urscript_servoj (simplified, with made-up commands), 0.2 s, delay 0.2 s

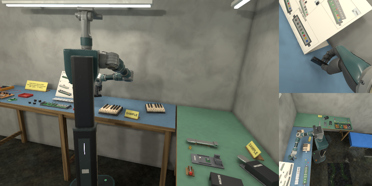R joints 61 26 -86 89 31 -61 62, 592 10 74, 0 -1 -100, 98 22 0, 6, tips 15 36 124, 24 56 126, 7 57 125, -10 40 58, -21 40 53. Torso joints 831. Base. Camera -1089 -217 590, 95 -13 -28, -12 -99 5
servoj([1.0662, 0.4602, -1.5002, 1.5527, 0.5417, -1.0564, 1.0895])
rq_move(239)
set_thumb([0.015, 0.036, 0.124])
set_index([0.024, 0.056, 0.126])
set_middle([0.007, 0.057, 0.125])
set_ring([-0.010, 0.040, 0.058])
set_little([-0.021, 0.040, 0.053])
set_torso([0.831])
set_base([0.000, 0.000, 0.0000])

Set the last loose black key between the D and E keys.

servoj([1.1834, 0.6270, -1.5969, 1.6482, 0.9972, -0.7734, 0.3921])
rq_move(255)
set_thumb([0.016, 0.049, 0.120])
set_index([0.022, 0.048, 0.123])
set_middle([0.006, 0.052, 0.123])
set_ring([-0.011, 0.041, 0.057])
set_little([-0.021, 0.041, 0.051])
set_base([0.000, 0.000, -0.0001])
